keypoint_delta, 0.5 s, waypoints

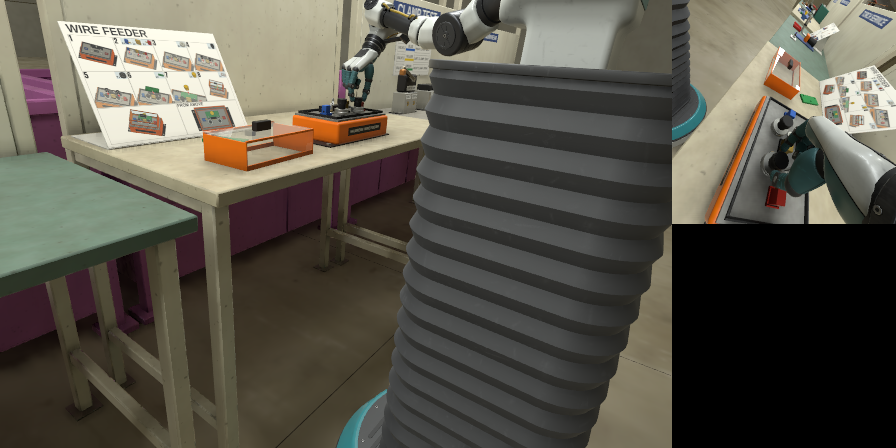R 73 122 1287, 0 100 0, -73 0 -68, 19, tips 15 23 125, 15 71 125, 7 43 75, -10 41 66, -21 39 59. Base. Camera 1089, 2 38 92, 100 -6 0

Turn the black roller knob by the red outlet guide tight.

R500499500494501495506501507t500506500i500495500m500500500r500500500l500500500 B500500500
